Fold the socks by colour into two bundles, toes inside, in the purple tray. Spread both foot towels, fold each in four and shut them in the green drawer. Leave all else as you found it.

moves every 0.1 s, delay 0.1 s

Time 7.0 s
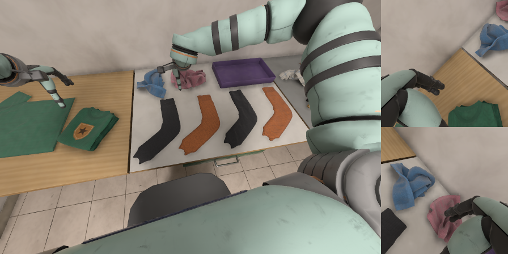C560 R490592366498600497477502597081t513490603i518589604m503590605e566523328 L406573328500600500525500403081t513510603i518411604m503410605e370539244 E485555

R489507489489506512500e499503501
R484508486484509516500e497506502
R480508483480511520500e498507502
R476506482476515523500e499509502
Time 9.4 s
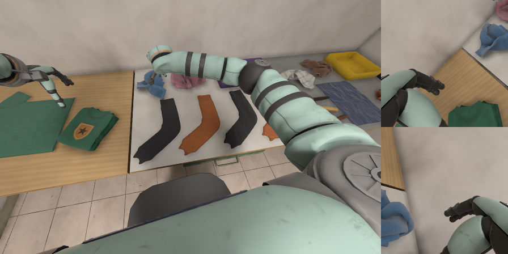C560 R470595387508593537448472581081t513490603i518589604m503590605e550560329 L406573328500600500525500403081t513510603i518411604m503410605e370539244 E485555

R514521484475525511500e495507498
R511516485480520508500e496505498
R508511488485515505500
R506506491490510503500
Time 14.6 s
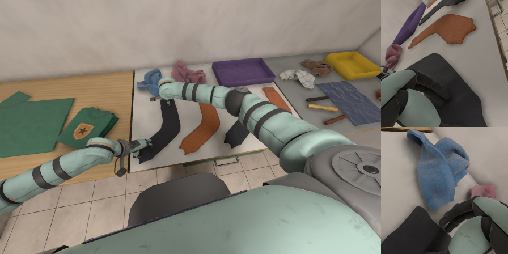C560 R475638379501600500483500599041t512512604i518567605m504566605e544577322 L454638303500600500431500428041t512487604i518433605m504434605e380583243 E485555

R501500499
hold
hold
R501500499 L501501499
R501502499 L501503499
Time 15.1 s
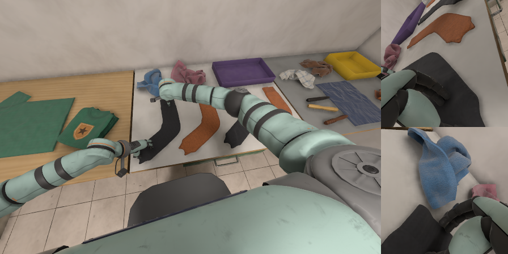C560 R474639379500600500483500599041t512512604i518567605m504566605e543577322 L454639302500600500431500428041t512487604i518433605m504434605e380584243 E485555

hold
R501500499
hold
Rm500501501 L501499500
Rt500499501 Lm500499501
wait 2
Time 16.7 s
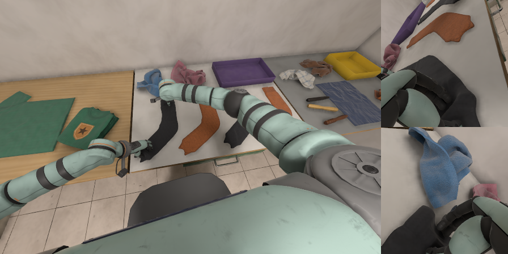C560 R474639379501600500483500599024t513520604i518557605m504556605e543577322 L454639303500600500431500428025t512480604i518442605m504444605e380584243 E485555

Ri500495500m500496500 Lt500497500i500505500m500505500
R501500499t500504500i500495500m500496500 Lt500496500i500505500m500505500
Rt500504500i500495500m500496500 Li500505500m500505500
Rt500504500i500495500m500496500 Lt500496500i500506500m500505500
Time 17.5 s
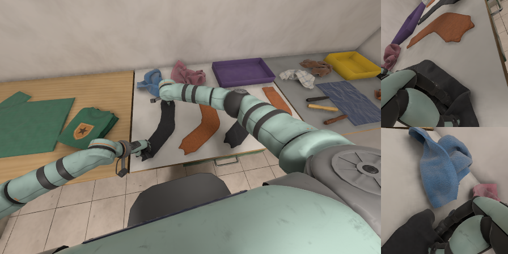C560 R474639379500600500483500599008t513525605i518546606m504546605e543577322 L454639303500600500431500428007t513473604i518452606m504454605e380584243 E485555

Rt500507500i500494499m500495500 Lt500496500i500507499m500505500
Rt500505499i500493498m500494500 Lt500495500i500506499m500505500
Rt500503498m500494499 Lt500495500i500507498m500505500
Rt501514496i499493497m500497498 Lt500494500
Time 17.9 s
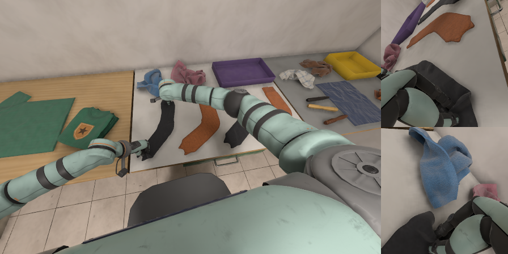C560 R474639379500600500483500599002t513526606i518540605m504540606e543577322 L454639303500600500431500428001t512471605i518457606m503458606e380584243 E485555

Rt503530488i498485492m501494495 Lt500496499i500502499m500501499
Rt506542478i496477486m501490493 Lt502481493i498512495m501507496
Rt506543473i496474483m501488492 Lt504466483i497522489m501512493
Rm500488492 Lt507458473i497529482m501516490
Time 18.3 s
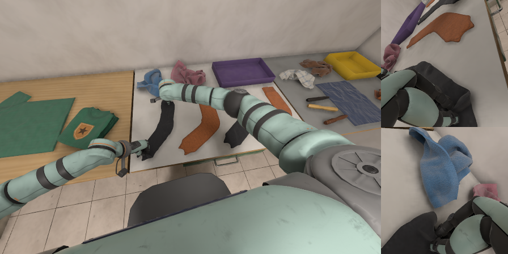C560 R474639379500600500483500599000t513530605i518540605m504539604e543578322 L454639303500600500431500428000t512470605i516458605m504458606e380584243 E485555

hold
Rt506541474 Lm501516490
hold
Li496528482
hold
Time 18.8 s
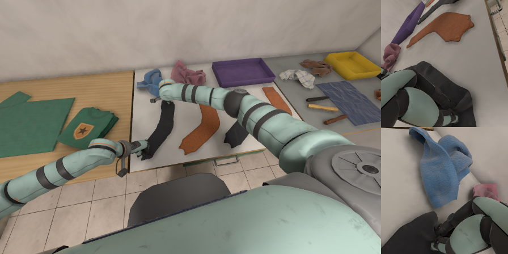C560 R474639379500600500483500599000t513531605i518541605m504539604e543578322 L454639303500600500431500428000t513469605i518459605m503461605e380584243 E485555

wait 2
R502497500 L501497499
R502493500 L501493500
R501489499 L502489501
R501486498 L502487500
R502485498 L502486500
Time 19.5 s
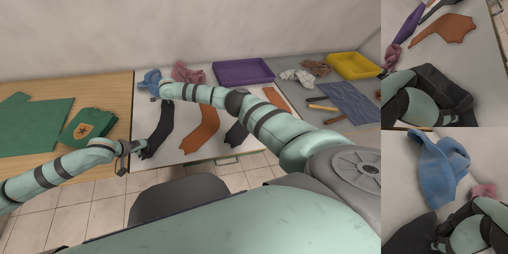C560 R475636378501600500483500599000t513531605i518541605m504539604e545576322 L455636303500600500431500428000t513469605i518459605m504462604e379582243 E485555

R502484498 L502484501
R501480498 L502480502
R501476499 L502476503
R501472499 L502472504
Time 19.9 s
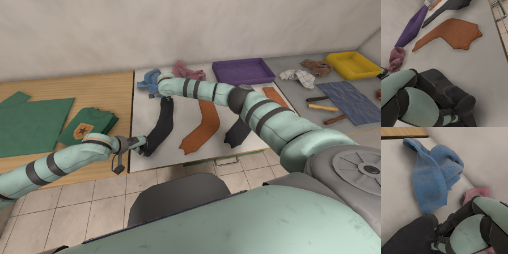C560 R475629378500600500483500599000t513531605i518541605m504539604e547573324 L455629304500600500431500428000t513469605i518459605m504462604e378578247 E485555

R501470498e503485506 L503470504
R501470498 L503471503
R501475498t506541474m501489493 L502476503
R501485499 L502485501
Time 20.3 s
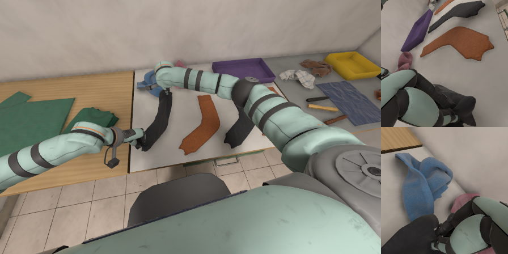C560 R475617378500600500483500599000t513531605i518541605m504539604e548568326 L455617306500600500431500428000t513469605i518459605m504462604e377571251 E485555

Ri495472482
hold
hold
hold
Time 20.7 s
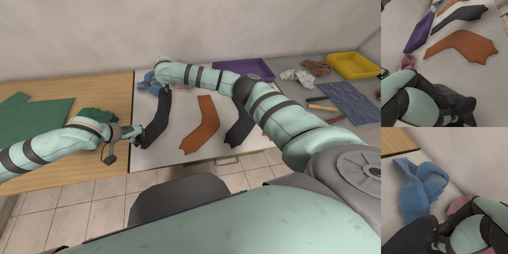C560 R475615378501600500483500599000t513531605i518541605m504539604e548568327 L456615306500600500431500428000t513469605i518459605m504462604e377570252 E485555

hold
hold
hold
hold
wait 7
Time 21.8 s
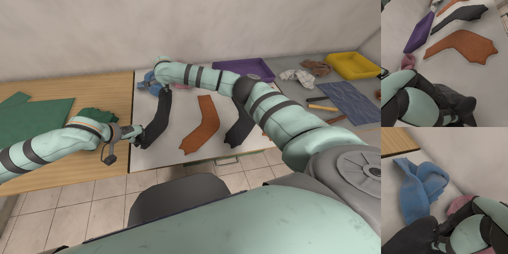C560 R475615378501600500483500599000t512532604i518541605m504539604e548568327 L456615306500600500431500428000t513469605i518459605m504462604e377570252 E485555

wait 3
R501486499 L501487499
R501476499 L501476499
R502482499 L501482499
R502493499
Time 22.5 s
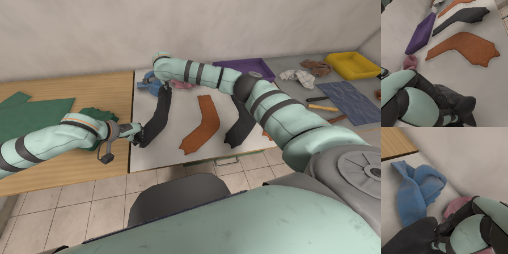C560 R475609378500600500483500599000t512532604i518541605m504539604e549565327 L456609306500600500431500428000t513469605i518459605m504462604e376566253 E485555

hold
hold
hold
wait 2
B500498500
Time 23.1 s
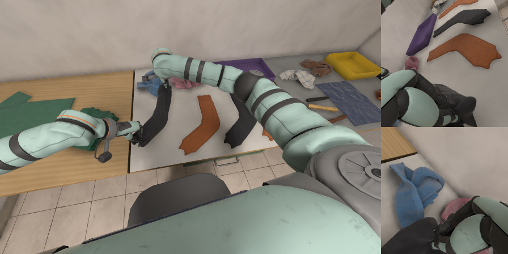C560 R475608378501600500483500599000t512532604i518541605m504539604e549565328 L456608306500600500431500428000t513469605i518459605m504462604e376566253 E485555

B499492500
B499483500
B498473501
B497464501
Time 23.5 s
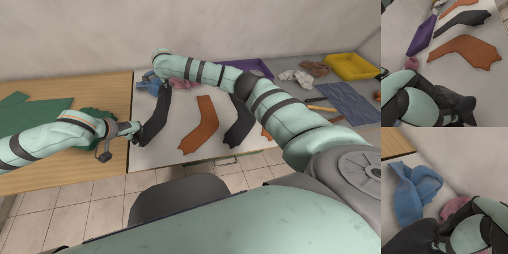C560 R476608378501600500483500599000t512532604i518541605m504539604e554565328 L457609306501600500431500428000t513469605i518459605m504462604e380566254 E485555

B497456500
R503498499500500501500 B496450500
B495444501
B495439501
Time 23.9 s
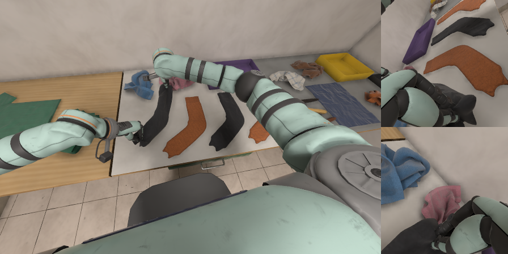C560 R475609378500600500483500599000t512532604i518541605m504539604e553565328 L456608306500600500431500428000t513469605i518459605m504462604e380566254 E485555

B496436501
B495434501
B495433501
B495434501
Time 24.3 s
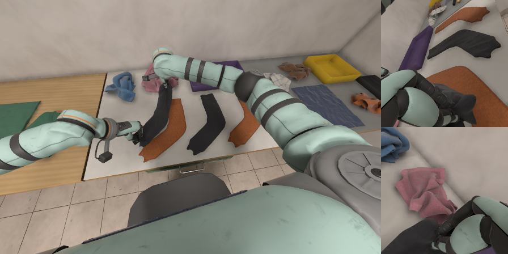C560 R475609378500600500483500599000t512532604i518541605m504539604e553565328 L456608306500600500431500428000t513469605i518459605m504462604e379566254 E485555

B495436501
B495440501
B496445501
B496452500
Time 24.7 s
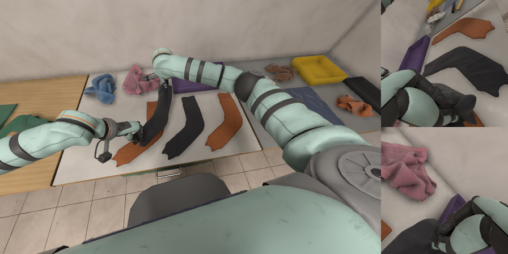C560 R474608378500600500483500599000t512532604i518541605m504539604e551565328 L455608306500600500431500428000t513469605i518459605m504462604e378566253 E485555

B497459500
B498466501
B498475501
B498485500
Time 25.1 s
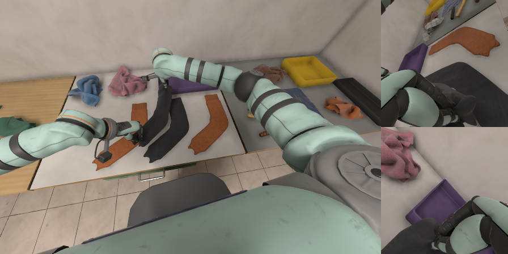C560 R474608378500600500483500599000t512532604i518541605m504539604e549565327 L455608306500600500431500428000t513469605i518459605m504462604e375566253 E485555

hold
hold
hold
hold
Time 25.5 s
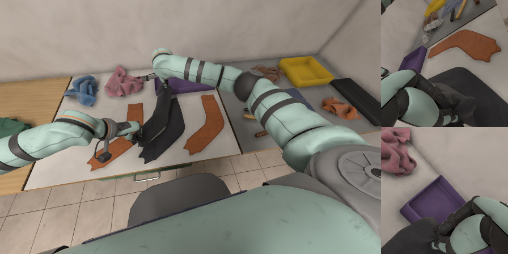C560 R474608378500600500483500599000t512532604i518541605m504539604e549565328 L455608306500600500431500428000t513469605i518459605m504462604e375566253 E485555

hold
hold
hold
hold
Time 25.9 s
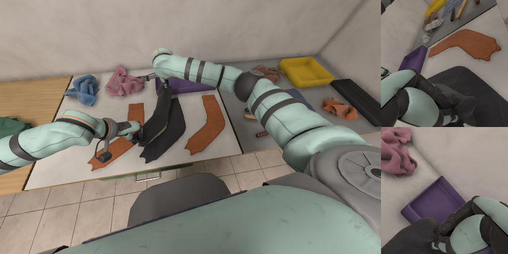C560 R475608378500600500483500599000t512532604i518541605m504539604e549565327 L456608306500600500431500428000t513469605i518459605m504462604e375566253 E485555

hold
hold
hold
hold
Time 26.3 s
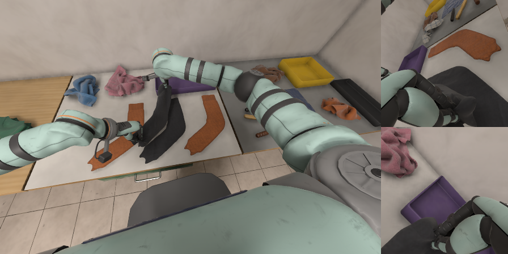C560 R475608378500600500483500599000t512532604i518541605m504539604e549565328 L456608306500600500431500428000t513469605i518459605m504462604e376566253 E485555

hold
R515500495 L515500497
R528502492 L530502494
R536503490 L539503493
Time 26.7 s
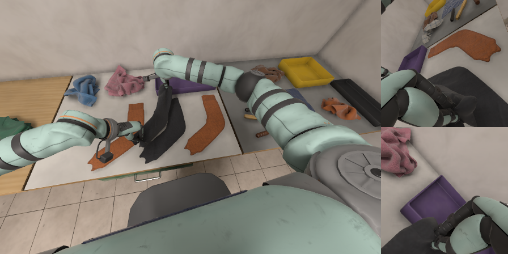C560 R479609377500600500483500599000t512532604i518541605m504539604e556566328 L460609306500600500431500428000t513469605i518459605m504462604e379569258 E485555

R538504490 L541504493
R532505491 L535504494
R524506493 L525505494
R513507495 L513507496
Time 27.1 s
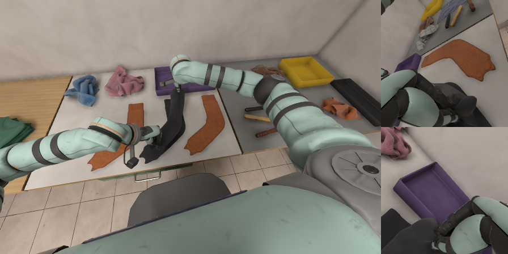C560 R493612373500600501483499599000t512532604i518541605m504539604e569569326 L475612303500600500431499428000t513469605i518459605m504462604e388577268 E485555

R505509497 L505510498
R501511499 L501512498
R500511499 L500512499
R496511500 L497511500
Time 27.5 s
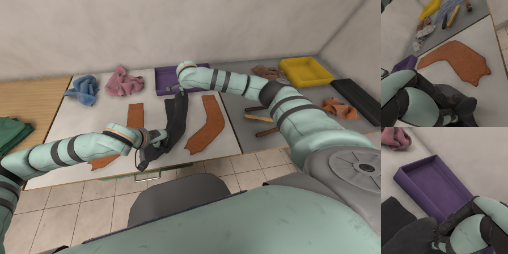C560 R495617372500600500483500599000t512532604i518541605m504539604e571571325 L478617302500600500431500428000t513469605i518459605m504462604e390581266 E485555

R492511501 L492511501
R489511502 L488511502
R486512503 L485512502
R486512502 L486512503
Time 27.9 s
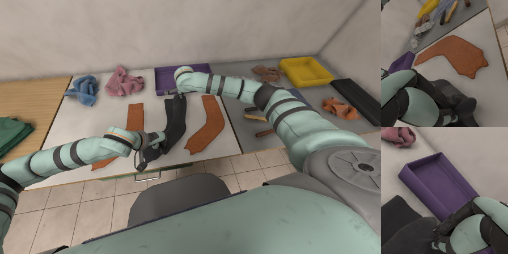C560 R491622373500600500483500599000t512532604i518541605m504539604e565574324 L474622303500600500431500428000t513469605i518459605m504462604e387582261 E485555

R487512502 L487512503
R489512502 L489512502
R490512502 L490513502
R492512501 L492512501
